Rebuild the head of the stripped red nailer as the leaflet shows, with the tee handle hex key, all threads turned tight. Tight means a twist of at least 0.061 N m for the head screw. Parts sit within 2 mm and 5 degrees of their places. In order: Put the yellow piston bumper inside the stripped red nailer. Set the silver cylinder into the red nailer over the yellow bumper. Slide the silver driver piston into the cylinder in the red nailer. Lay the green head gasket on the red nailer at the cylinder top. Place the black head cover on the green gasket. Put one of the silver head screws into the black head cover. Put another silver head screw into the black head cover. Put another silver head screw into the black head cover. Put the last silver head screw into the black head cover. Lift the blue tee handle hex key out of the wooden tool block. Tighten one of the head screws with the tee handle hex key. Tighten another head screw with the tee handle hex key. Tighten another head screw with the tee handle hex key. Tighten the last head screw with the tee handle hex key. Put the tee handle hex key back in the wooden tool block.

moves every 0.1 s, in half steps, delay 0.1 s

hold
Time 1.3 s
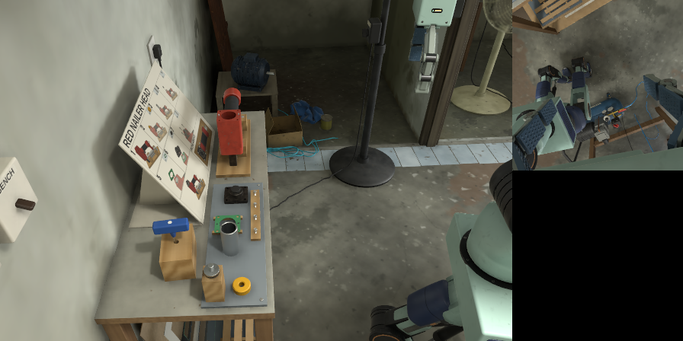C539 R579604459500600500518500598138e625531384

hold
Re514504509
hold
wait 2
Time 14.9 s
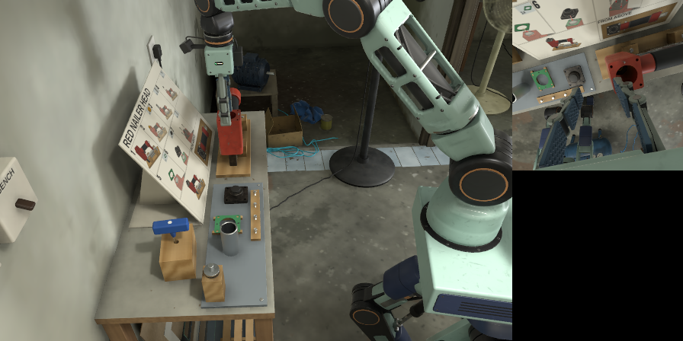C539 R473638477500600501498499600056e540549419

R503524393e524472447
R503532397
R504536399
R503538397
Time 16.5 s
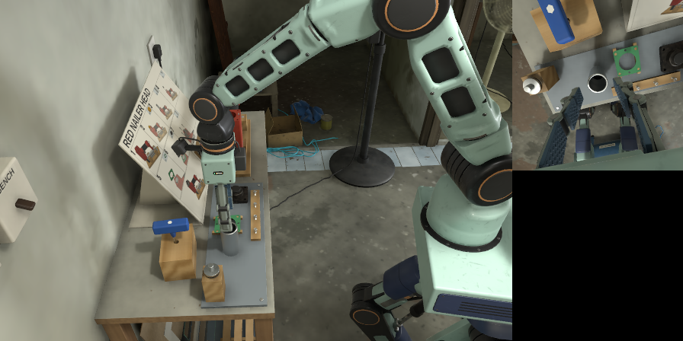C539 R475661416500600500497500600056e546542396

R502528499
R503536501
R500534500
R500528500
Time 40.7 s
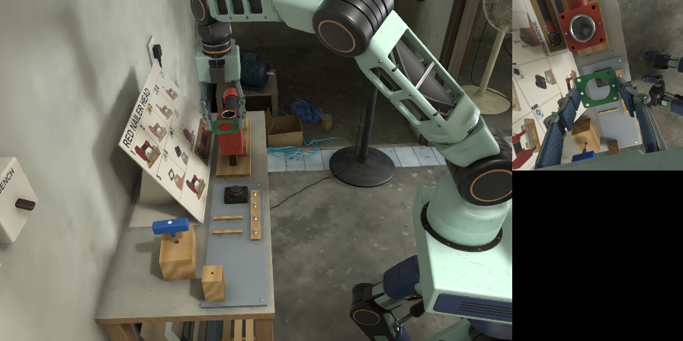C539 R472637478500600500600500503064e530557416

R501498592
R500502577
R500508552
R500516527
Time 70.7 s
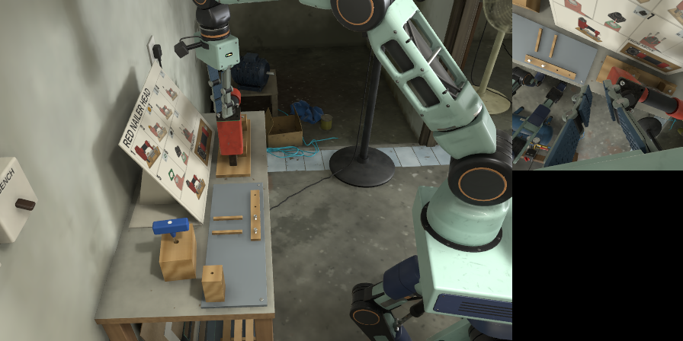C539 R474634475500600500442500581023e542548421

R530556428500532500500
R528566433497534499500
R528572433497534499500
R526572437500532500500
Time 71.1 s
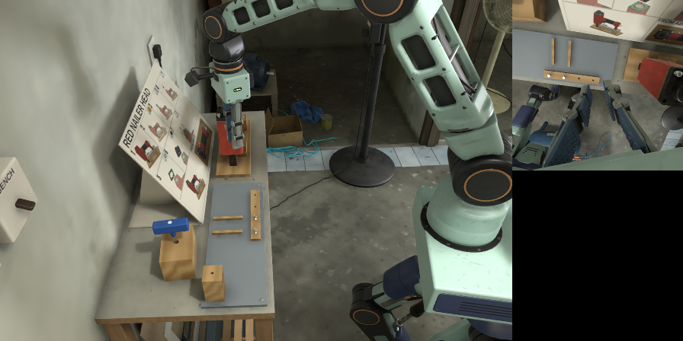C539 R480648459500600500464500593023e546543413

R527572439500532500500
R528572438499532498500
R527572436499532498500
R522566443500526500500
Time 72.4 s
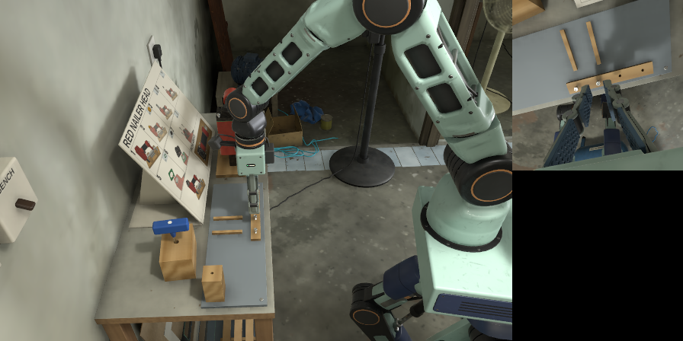C539 R489675438500600500497500600023e543545405

R503536501
R502532499
R499526498
R500516500
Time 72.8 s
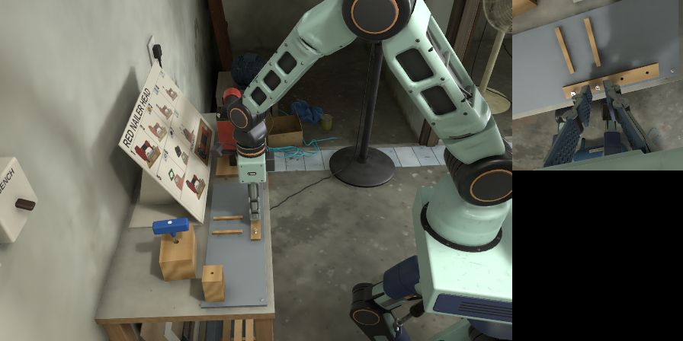C539 R490683438500600500497500600023e539548407

R501508502
hold
R500500500
R500498500500500500477
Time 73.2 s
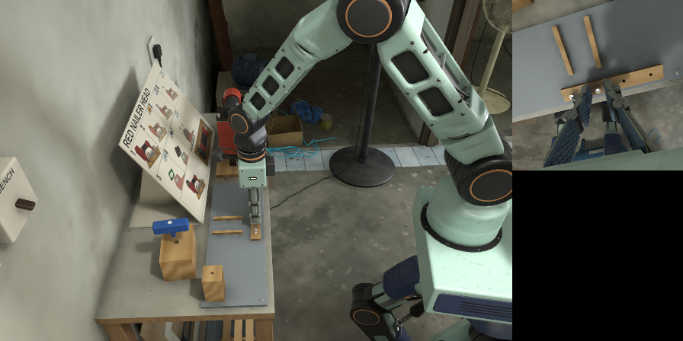C539 R490684438500600500497500600023e538548407

hold
R500500500
hold
hold
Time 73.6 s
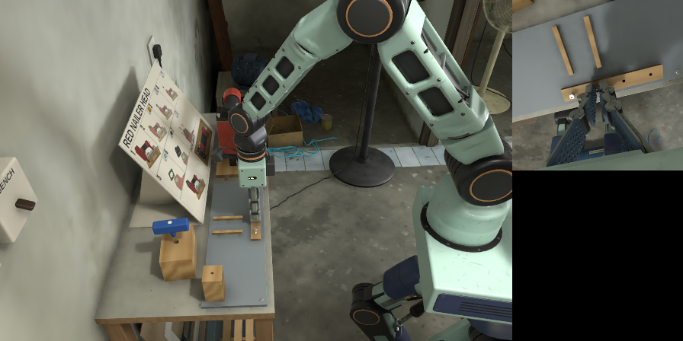C539 R490684438500600500497500600007e539548407

hold
hold
hold
R500488500
R499470503e510490485
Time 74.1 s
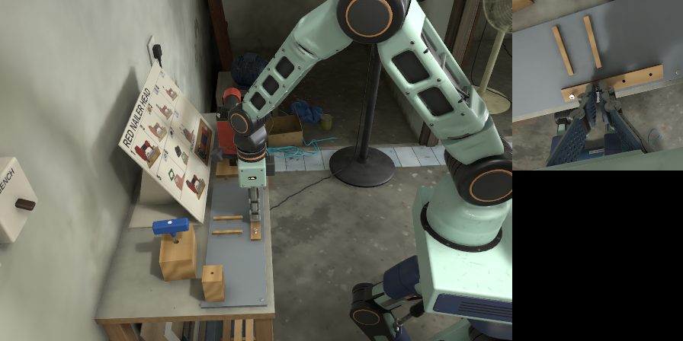C539 R490684438500600500497500600007e539548407

R495448512500504500500e520484487
R490432523500508500500
R486424543501514497500
R480420556499522498500
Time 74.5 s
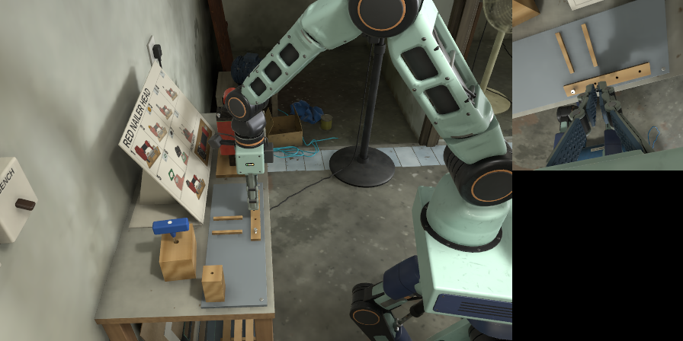C539 R488671442499600500502500600007e544544405

R477424559500526500500
R479422563500526500500
R480422560500526500500
R478424561500526500500
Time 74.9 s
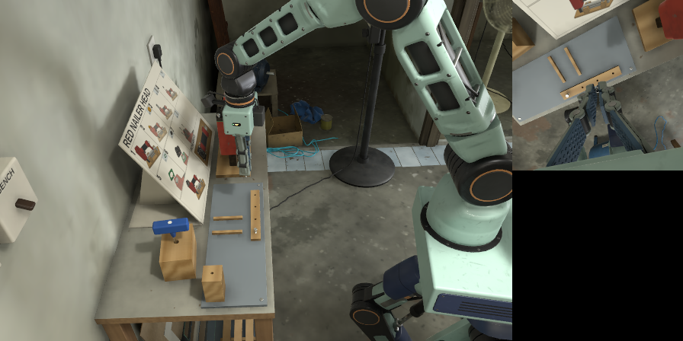C539 R483654455500600500520500598007e545543408

R478424561500526500500
R477424559500528500500
R476424562500528500500
R476432567500526500500
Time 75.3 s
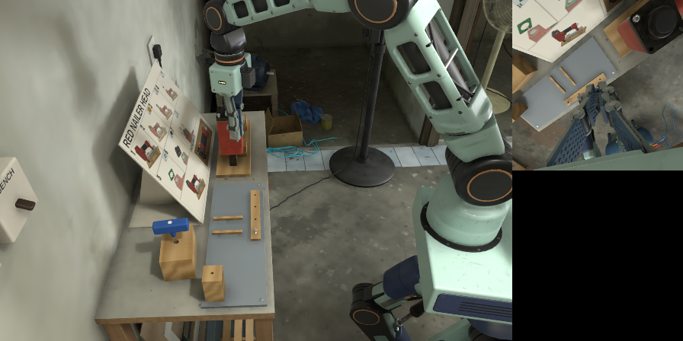C539 R479637469500600499540500592007e542546413

R472454580502526499500
R467480592500526500500
R464498595500526500500
R464506595501526502500
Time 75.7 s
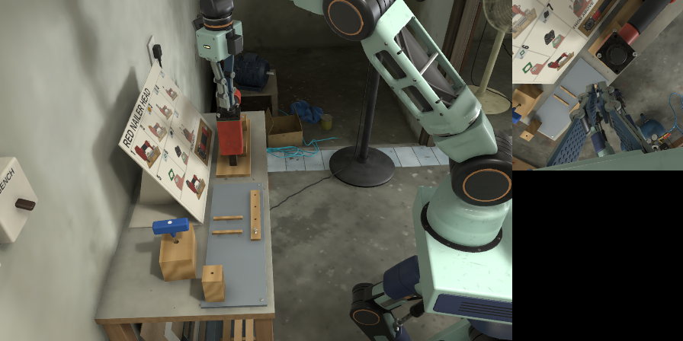C539 R472628486501600499557500582007e533559427

R470520581501520502500
R478534561501512502500
R486536534
R494532510
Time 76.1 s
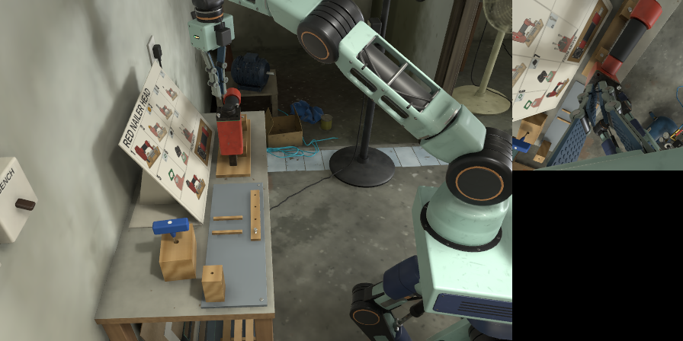C539 R467632502501600499567500574007e528573441

R497518499
hold
hold
hold
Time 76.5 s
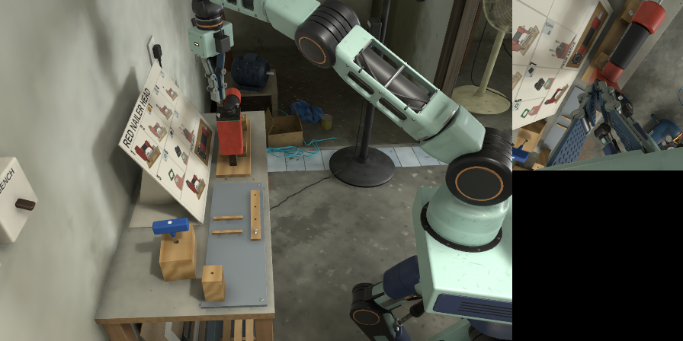C539 R466635502500600500567500574007e528573440

R500502500
R500506500
R500510500
R499510498
R499508498
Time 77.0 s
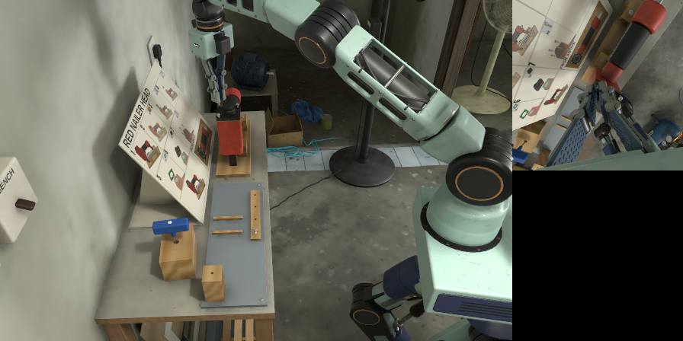C539 R466637502500600500567500574007e528573440

R500508500
R500508500
R500508500
R500508500
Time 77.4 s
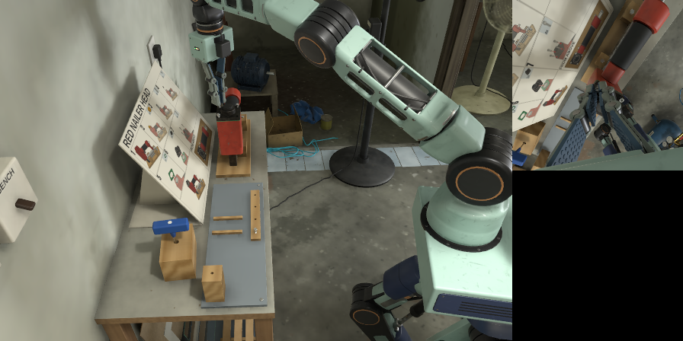C539 R466639502500600500567500574007e527573439

R500510500
R500510500
R500510500
R500506500
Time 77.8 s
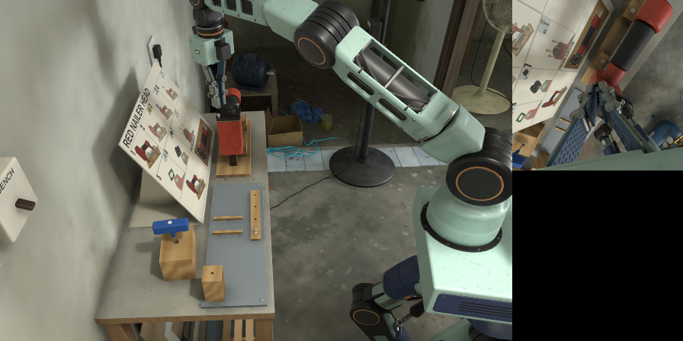C539 R466641502500600500567500574007e527573440

hold
R499500498500500500500
hold
hold
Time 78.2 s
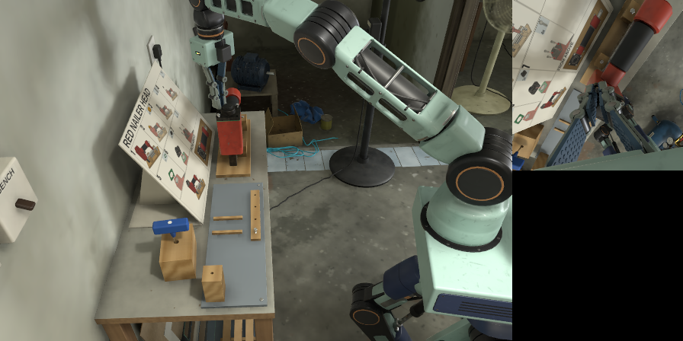C539 R466641502500600500567500574007e527573439

hold
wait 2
R498500496500500500511
hold
hold
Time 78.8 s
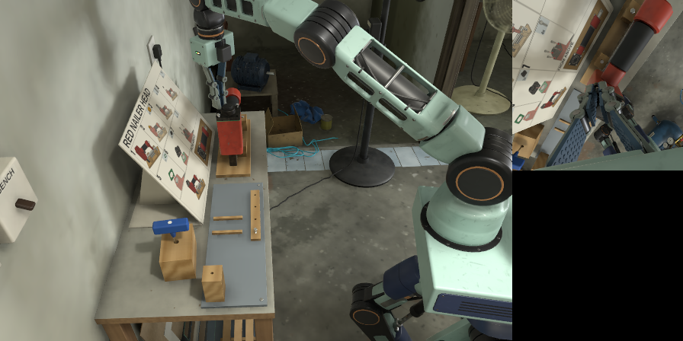C539 R466641502500600500567500574007e527573439

hold
hold
hold
hold
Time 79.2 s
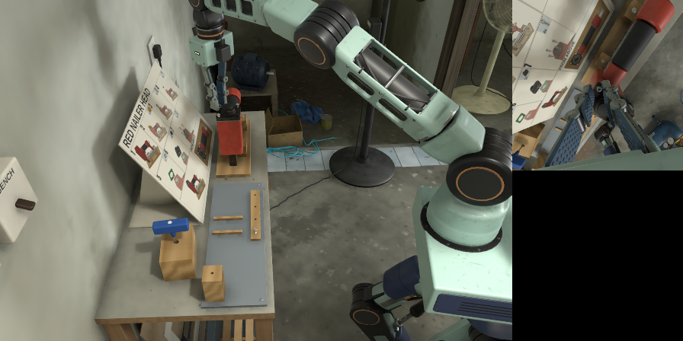C539 R466641502500600500567500574018e527573439

hold
hold
R501480497
R502460490500500500506
R512452462
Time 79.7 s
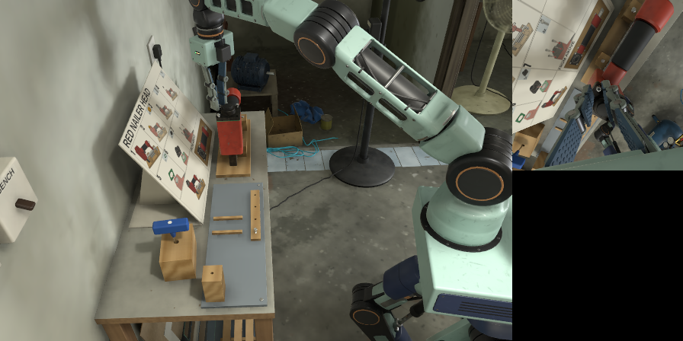C539 R466638501500600500567500574018e528571439

R523460432
R529476408
R531494400
R533514399
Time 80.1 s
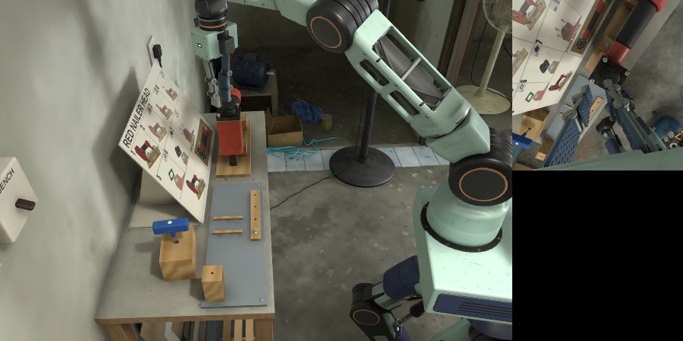C539 R471632486499600500567500574024e535554422

R530530403
R529548408
R526560416
R524566420
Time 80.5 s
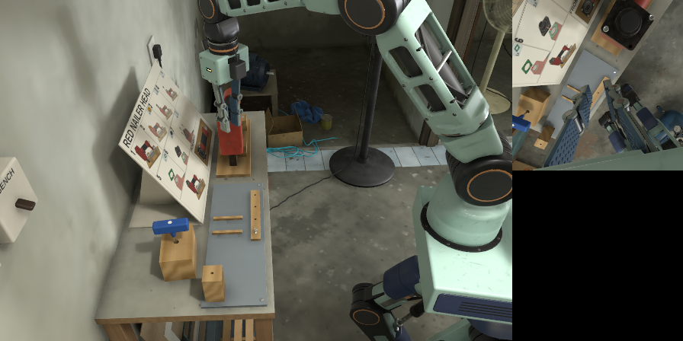C539 R478640465499600500567500574024e543545409

R525566422
R525566422
R525566422e507494465
R525566422
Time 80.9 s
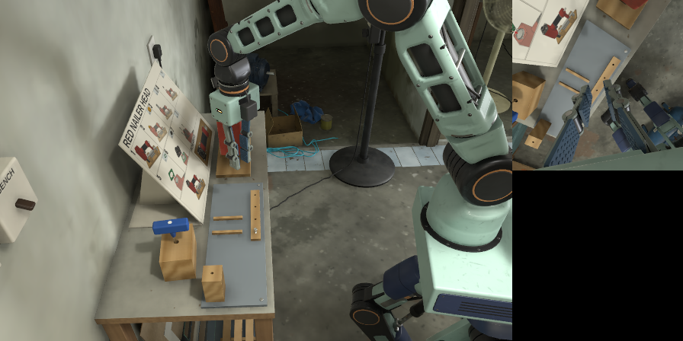C539 R483655448500600500567500574024e546542402

R524566420
R521562428
R519558441
R514546461
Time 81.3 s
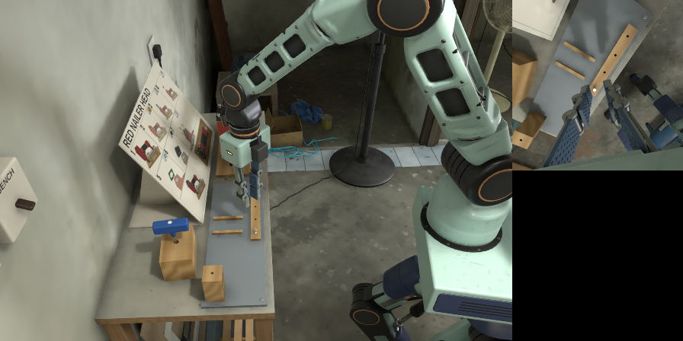C539 R488669431500600500567500574024e546543396

R507534478
R503518492
hold
hold
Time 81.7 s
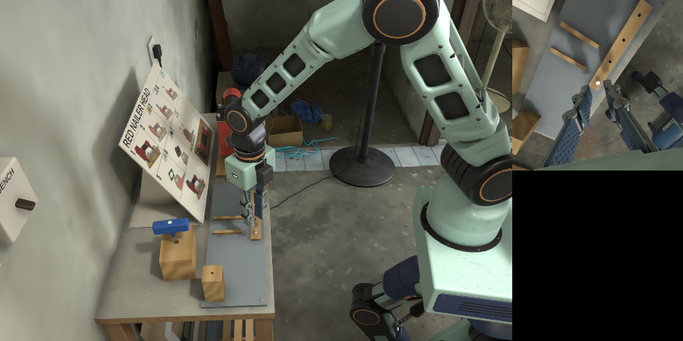C539 R490675427500600500567500574024e544544395

hold
hold
R500514500
R500528500
R500536500
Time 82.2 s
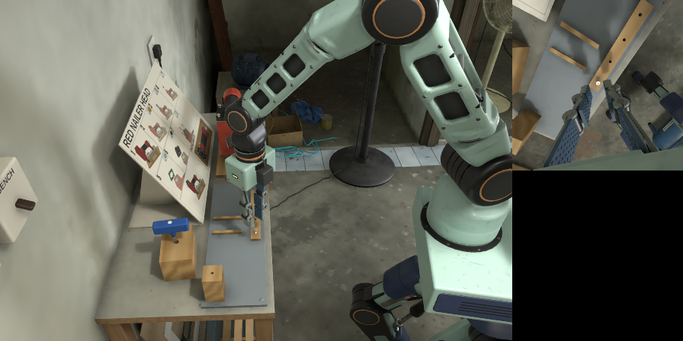C539 R490677427500600500567500574024e542545396

R501534502
R500526500
R500516500
R500506500
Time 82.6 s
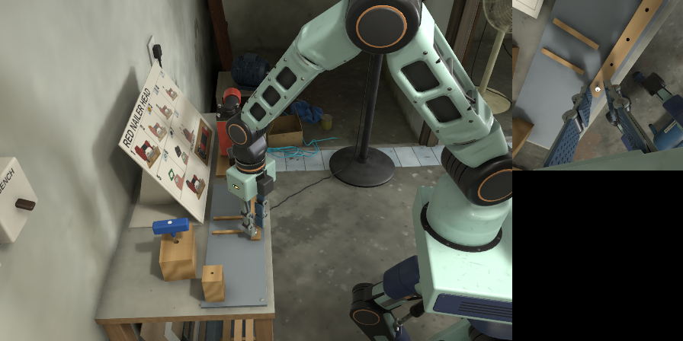C539 R490684427500600500567500574024e539548396

hold
hold
R500500500500500500476
hold
hold
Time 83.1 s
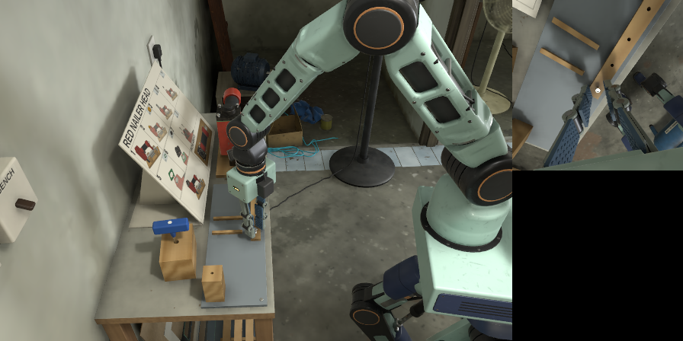C539 R490684427500600500567500574021e539548397

hold
hold
hold
hold
